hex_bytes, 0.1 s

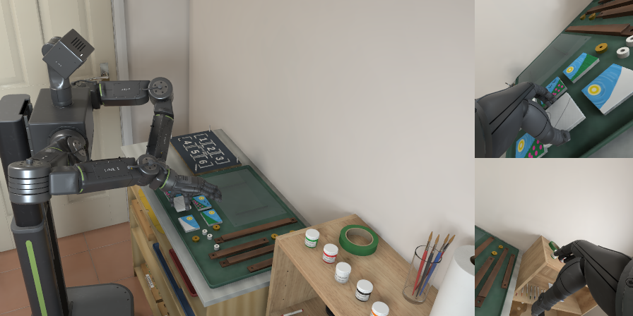R -52 843 1127, 42 91 5, 90 -42 10, 81, tips 13 -10 103, 18 89 104, 3 90 105, -11 90 102, -24 88 86. L -154 1123 1491, 0 100 0, -89 0 -45, 52, tips 13 -7 104, 20 -71 106, 5 -71 105, -8 -34 51, -18 -33 46. Base. Camera 2000, 3 52 85, 100 -6 0

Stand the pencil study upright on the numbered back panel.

80080080080080080000080080080080080080080080080080080080080080080072D7847DE8008008008AD80B8047F48008008008008008008018027EA80A7F27E6800800800
